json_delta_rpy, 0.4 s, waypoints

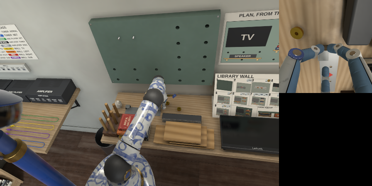R 651 -64 64, 0 -1 -100, -87 50 0, 37, tips 0 -12 147, 10 6 147, -49 28 147. Base. Camera -204 -298 1186, 63 28 -73, 22 -96 -18

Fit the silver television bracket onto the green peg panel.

{"arm": {"position": {"x": 7.6, "y": 14.4, "z": -41.7}, "rotation": {"roll": -0.5, "pitch": 0.0, "yaw": 0.5}, "thumb": {"thumb_x": 0.0, "thumb_y": 0.1, "thumb_z": -0.1}, "index": {"index_x": -0.2, "index_y": -0.1, "index_z": -0.1}, "middle": {"middle_x": 0.0, "middle_y": 0.1, "middle_z": 0.4}}}
